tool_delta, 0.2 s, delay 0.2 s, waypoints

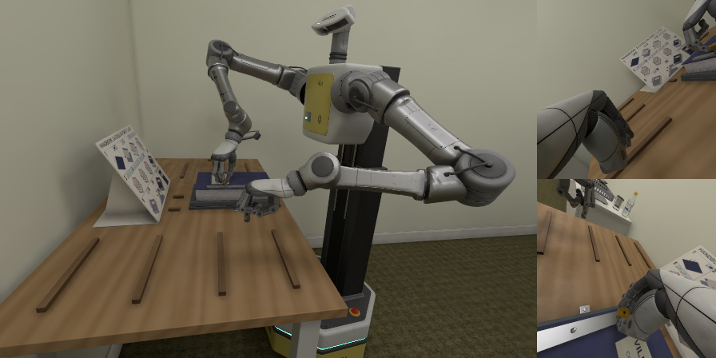R -146 323 959, 1 100 0, -54 1 -84, 15, tips 16 35 134, 26 67 135, 7 65 135, -11 46 60. L -35 317 628, -38 93 2, 92 38 -6, 0, tips 22 -47 87, 19 -52 134, 6 -47 80, -11 -43 72. Base. Camera 1180, 2 31 95, 100 -6 0

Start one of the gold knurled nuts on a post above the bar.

R500500509500500500485t498513496i498491497m500494498r500499500 L500500500500501501500t500500500i500500500m500501501r500500500 B500499500
